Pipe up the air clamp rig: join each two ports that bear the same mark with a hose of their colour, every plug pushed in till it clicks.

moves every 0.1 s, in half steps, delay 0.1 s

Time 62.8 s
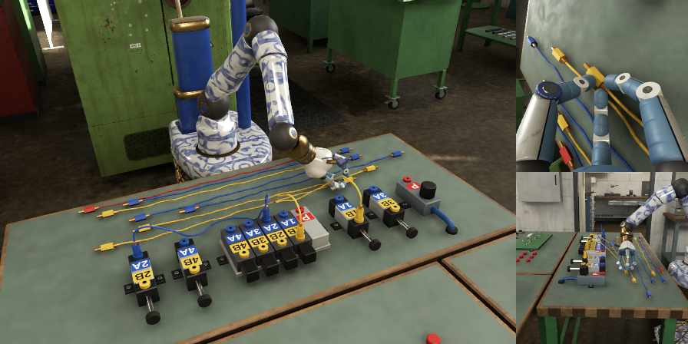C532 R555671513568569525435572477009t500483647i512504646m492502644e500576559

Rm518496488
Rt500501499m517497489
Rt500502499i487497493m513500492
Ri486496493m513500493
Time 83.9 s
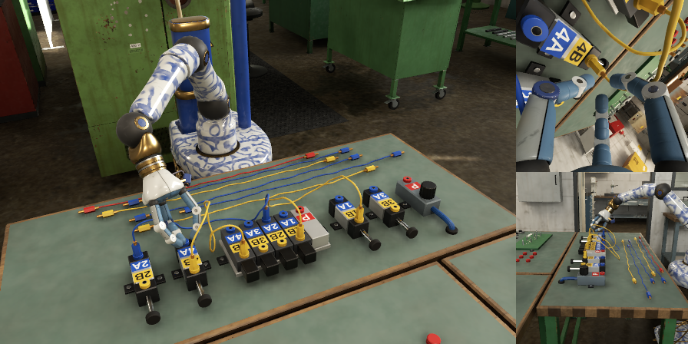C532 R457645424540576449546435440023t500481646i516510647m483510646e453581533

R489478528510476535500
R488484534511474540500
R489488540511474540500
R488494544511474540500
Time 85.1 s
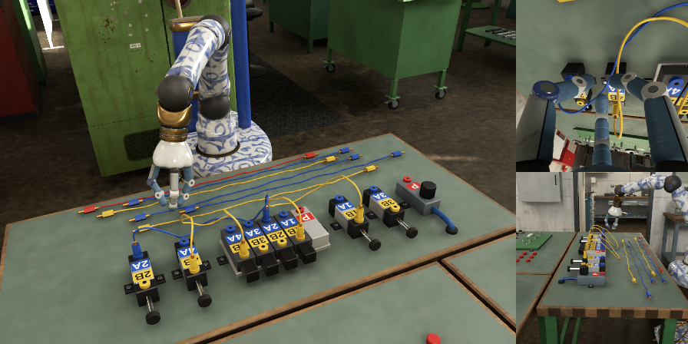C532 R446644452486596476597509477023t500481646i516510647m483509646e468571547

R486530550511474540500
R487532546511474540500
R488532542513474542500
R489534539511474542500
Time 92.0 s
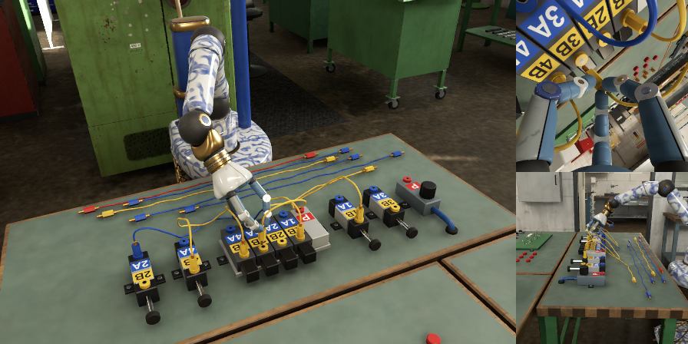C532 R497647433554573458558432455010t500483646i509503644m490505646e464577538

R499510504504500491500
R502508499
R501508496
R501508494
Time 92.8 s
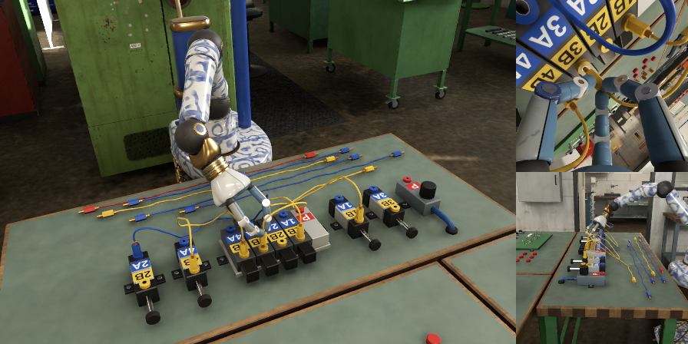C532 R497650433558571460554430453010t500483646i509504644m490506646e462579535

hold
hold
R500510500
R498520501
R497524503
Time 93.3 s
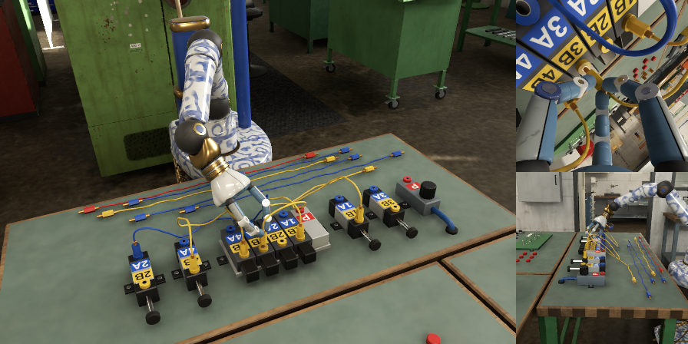C532 R497651433558571460554430453010t500483646i509505644m490507646e462579535

R498528501m507496497
R498528501i492495496
R495534503m507494496
R496538501m507493496
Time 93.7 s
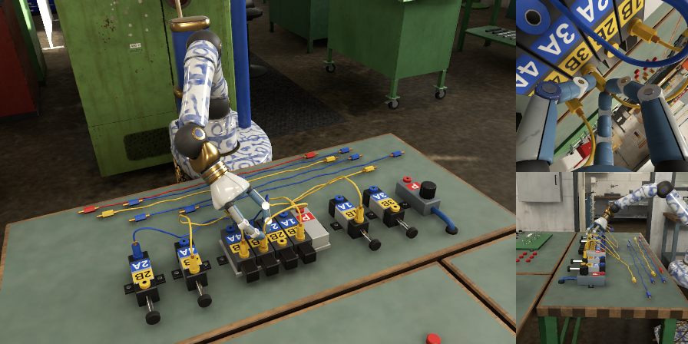C532 R496653434558570459554429454014t500483646i509509645m490512646e461579535

R496540499i492491495
R498538500i494491496
R500534498
R505522495
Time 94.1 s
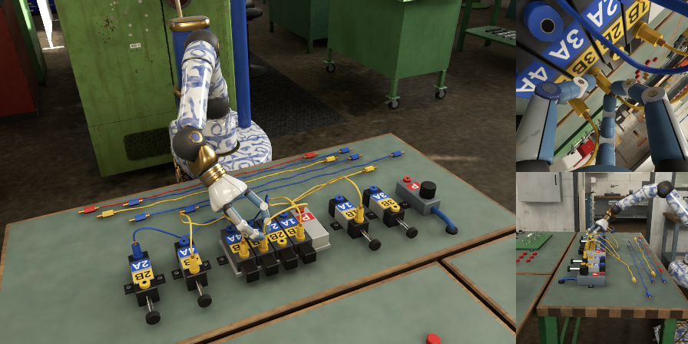C532 R495655435559569458553428455022t500483646i510517645m491518646e460579535

R508506494
R510498492
R510492492
R510490494i494496497m507495497
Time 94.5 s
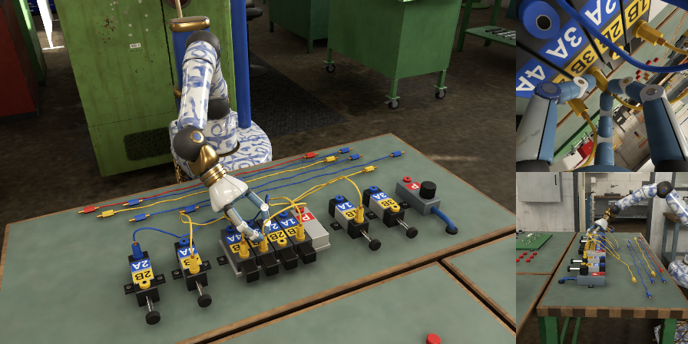C532 R496655434558570459553429454014t500483646i510509644m491511646e461579535

R505492497m507499497
R502494499m506502498
Ri495500498
Ri495500498
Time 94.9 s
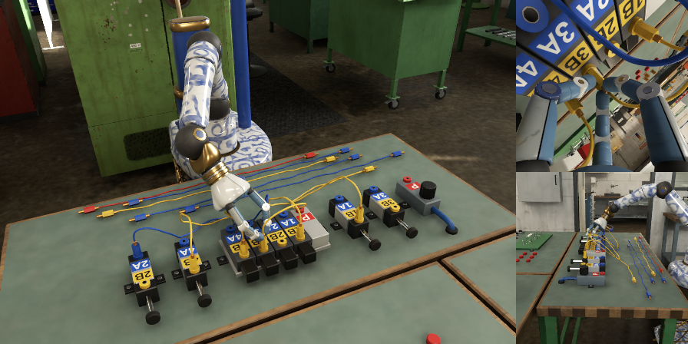C532 R497653433558571460554430453010t500483646i510504644m491506645e462579535

hold
Rt500498500i507507503m492503501
Ri509509504m491504502
R500496502i509509504m491504502
R495496503i503503501m497501500
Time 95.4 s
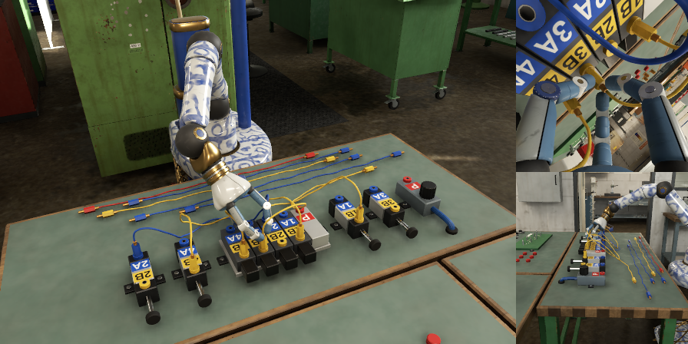C532 R497653433558571460554430453019t500481646i514508646m486509646e462579535

R492492506i500499500
R486484509i498498499m501499499
R480476514m501500500
R477466519
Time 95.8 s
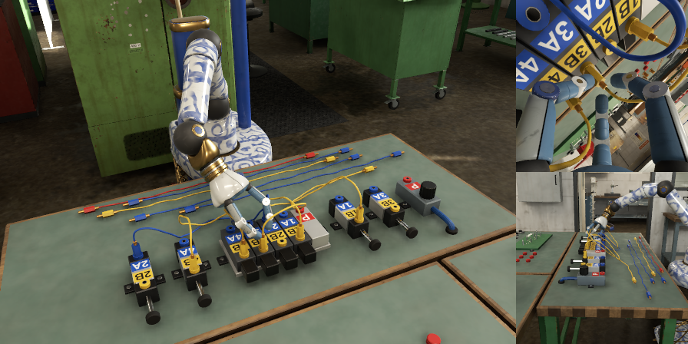C532 R496651434558571460554430453023t500481646i517510647m483510646e461578536

R477454521504504499500
R486454524515512499500
R498462524525520498500
R512466529531526497500
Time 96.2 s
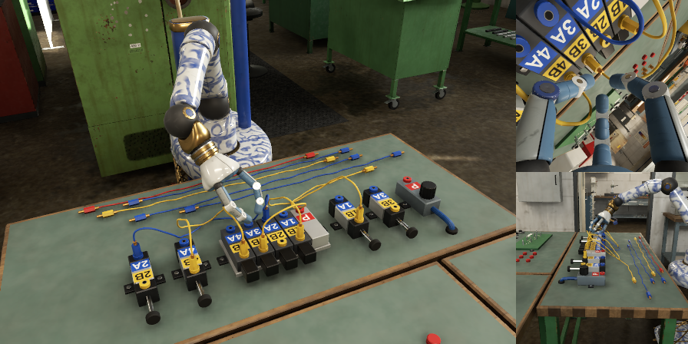C532 R491642439556573461552432448023t500481646i516510646m483510646e461574542

R518468537536530496500
R526472547538530496500
R533478553538530496500e531486528
R542484557536530496500
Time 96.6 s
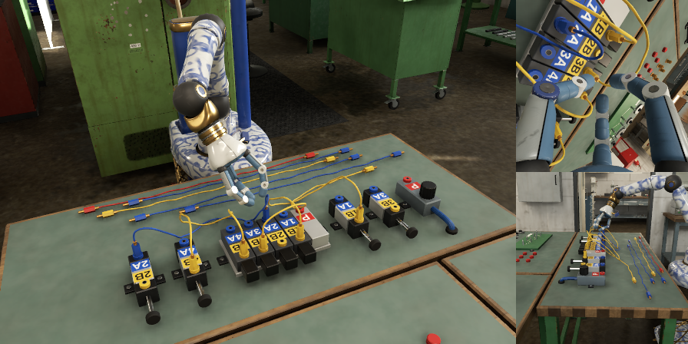C532 R495636447551580469537447424022t500481646i516510646m483510646e465570547

R550490561536530496500
R554494566538530496500
R558500569538530496500
R563504572538530496500
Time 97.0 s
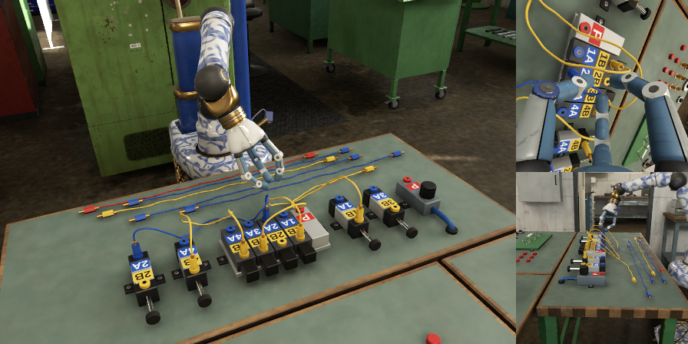C532 R504634460548586480517469406022t500481646i516510646m483510646e470567553

R567506573538530496500
R569512575538530496500
R571516576536530496500
R573518576536530496500
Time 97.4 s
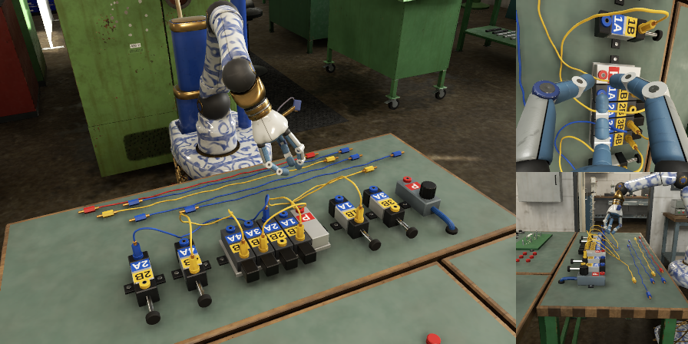C532 R518635477546588494494496400022t500481646i516510646m483510646e474565559

R573520576538530496500
R574524572538530496500
R572526572536530496500
R570530570536530494500
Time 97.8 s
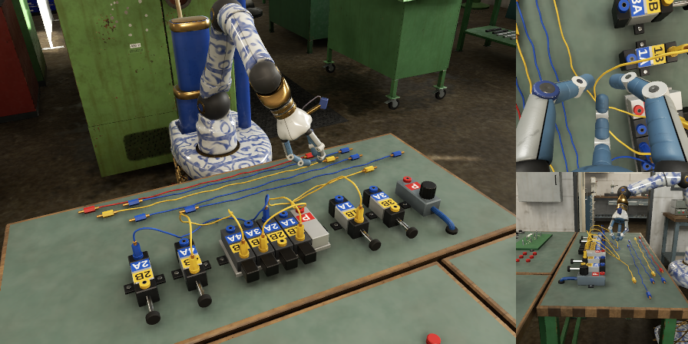C532 R534640493548587507472523407022t500481646i516510646m483510646e477564563

R569530567536530494500
R564532560538530496500
R561534557538530496500
R556536552536530496500
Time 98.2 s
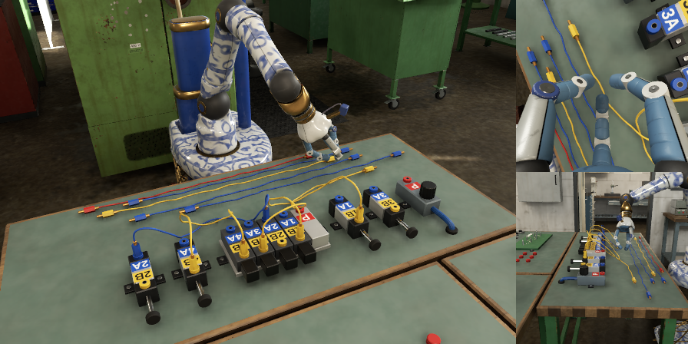C532 R548646508553583519454547424022t500481646i516510646m483510646e481565564

R549536546536530496500
R542536539536530496500
R536536529532528495500e523514491
R526528522526522496500
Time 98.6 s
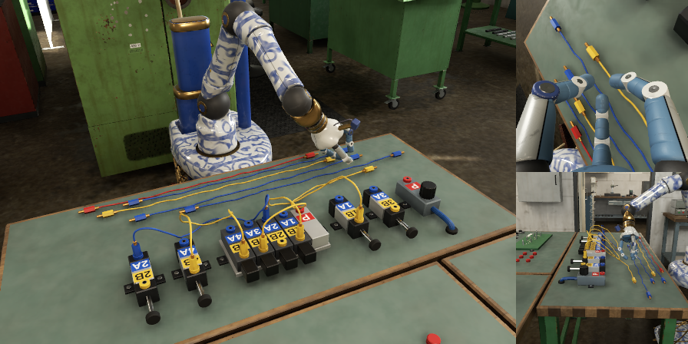C532 R559654518560575527441565452022t500481646i516510646m483510646e485567563

R515520514519516496500
R509518506513510499500
R509518504506506499500
hold
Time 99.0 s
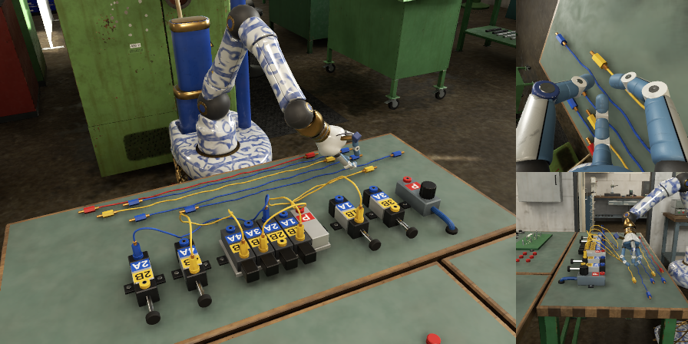C532 R564659522565570530437572470022t500481646i516510646m483510646e488569561

R501502502
hold
hold
R518508510
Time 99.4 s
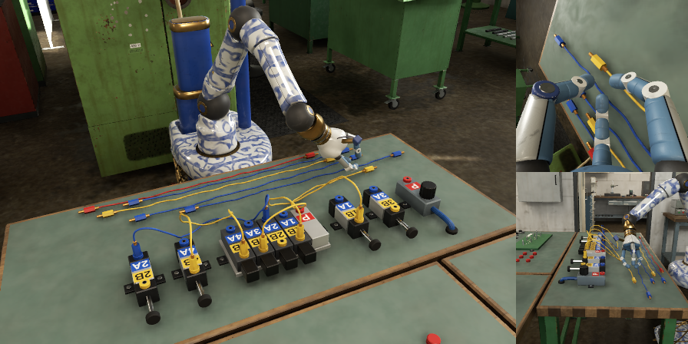C532 R565660522566569530437572471022t500481646i516510646m483510646e489570560

R537520519
R543532520
R534536514500500498500
R522534509
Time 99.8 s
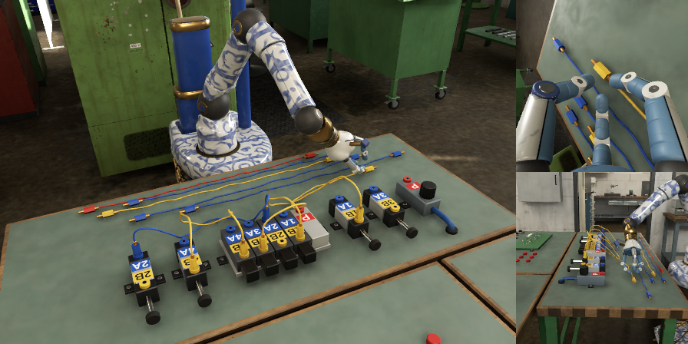C532 R571665525565569530437572471022t500481646i516510646m483510646e492571560

R515526506
R507518504
R505512503
R501508502
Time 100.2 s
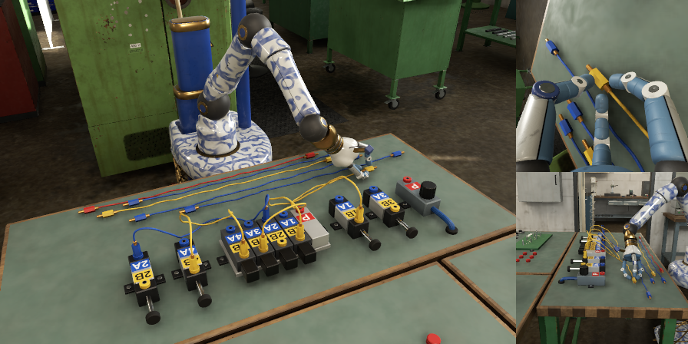C532 R574670527566569530438573471021t500481646i516509646m484509646e495574558

hold
Ri501502501
Ri501503501
Rt500502500i490496500m509497500
Ri485494494m515494494
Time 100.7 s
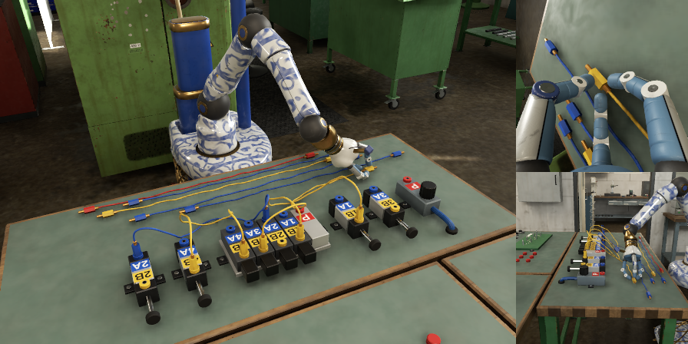C532 R574670527566569530438573471020t500481646i516507646m484507646e495574557

Ri487495494m513495494
Ri491497495m510497495
Rm509499496
Ri491499497
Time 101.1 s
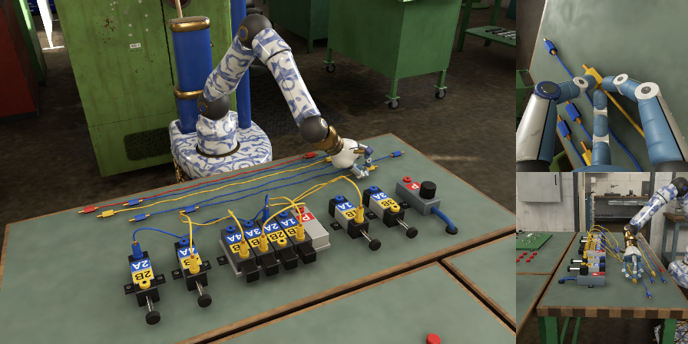C532 R575671527566569530438573471009t500483646i510503644m490503644e496575557

hold
hold
hold
hold
R500486498
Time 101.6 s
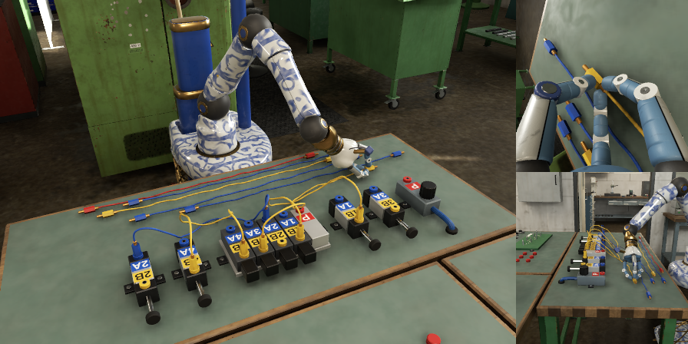C532 R574671527566569530437573471009t500483646i510503645m490503644e496575557

R500474498496498501500
R501474494488492507500
R503476488478484513500
R503476478469480518500
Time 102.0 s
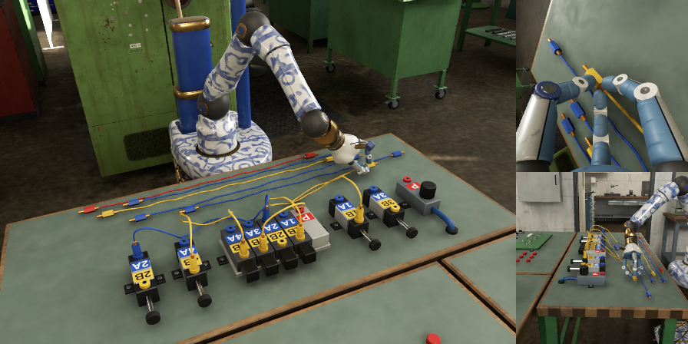C532 R575667526564571529437570467009t500483646i510503645m490503644e495573559

R505472468465478519500
R506468458464476520500
R507468452464476520500
R508468446464476520500
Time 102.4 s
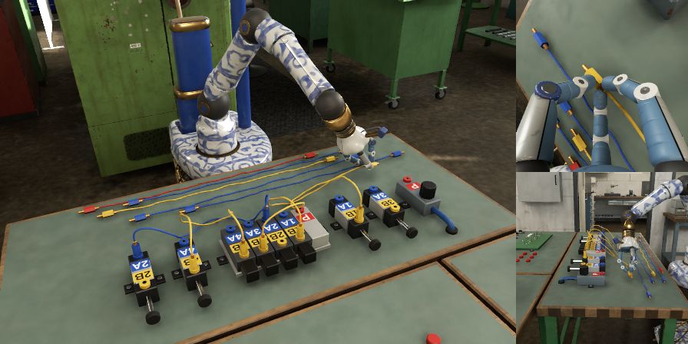C532 R575662520549585520436551442009t500483646i510503645m490503644e497573563

R510468441463476520500
R509468436463476520500
R509468434463476520500
R508470432464476520500
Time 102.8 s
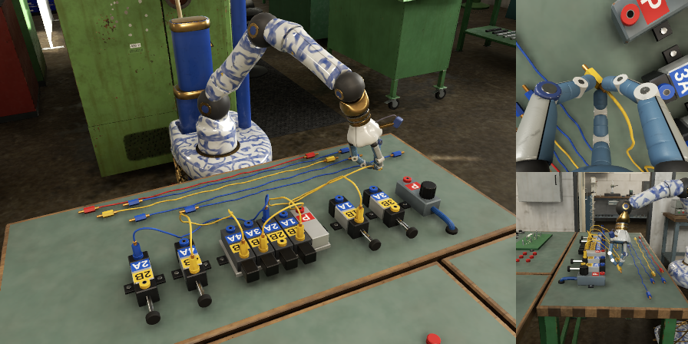C532 R577656507534594504444523421009t500483646i510503645m490503644e503576564

R510472430464476520500
R510474430463476520500
R510474432463474520500
R507478436463474520500
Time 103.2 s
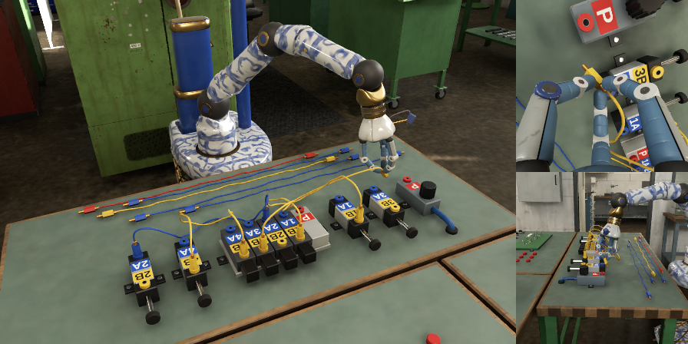C532 R578650491521596483458493410009t500483646i510503645m490503644e509582561

R506482438463476520500
R507486444463476520500
R507490450463476520500
R506494456463476520500
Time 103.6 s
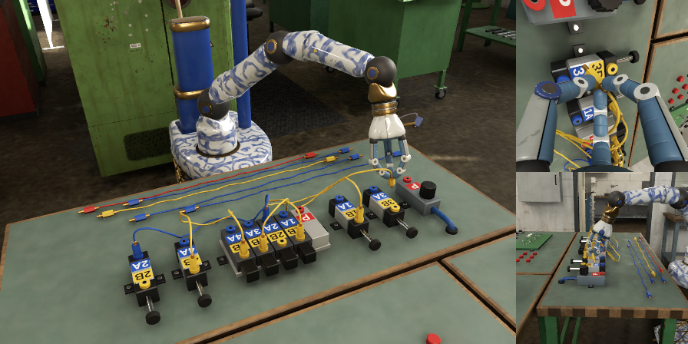C532 R579646478512591461479464409009t500483646i510503645m490503644e515588560

R506498466462476520500e520504529
R503502476467478517500e517500535
R501506486475482513500
R500508492484488509500
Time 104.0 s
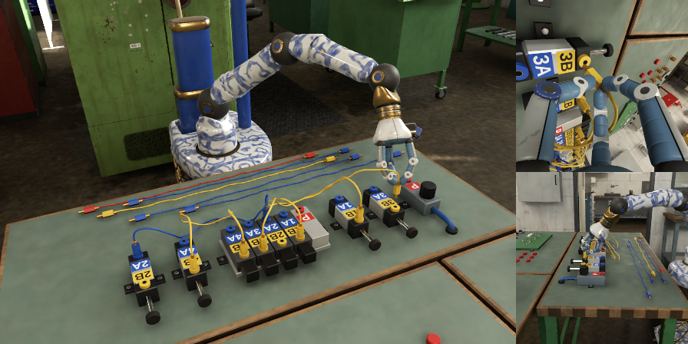C532 R581645469508580440500440420009t500483646i510503645m490503644e518589565

R501506496488494506500
R500504500
hold
R498500500500500500500
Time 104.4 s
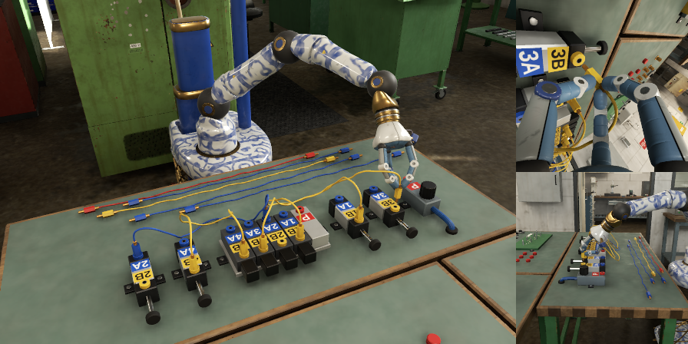C532 R581646468509574434508433426009t500483646i510503645m490503644e520589568

hold
R500502500
R499506504499500498500
R501512506497500497500
R501510504497500497500
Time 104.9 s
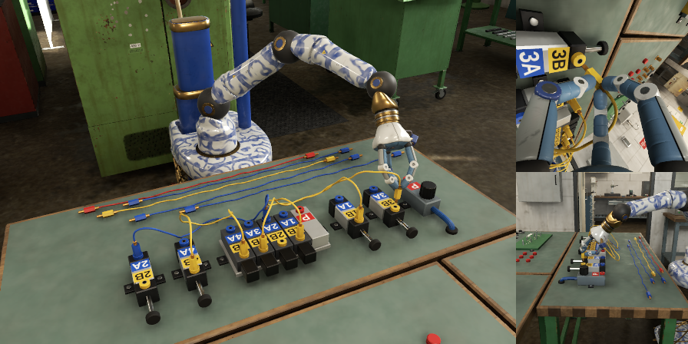C532 R580647468509574434508433426009t500483646i510503645m490503644e520589569

R498510500
R495510495
R495508495
R499508498
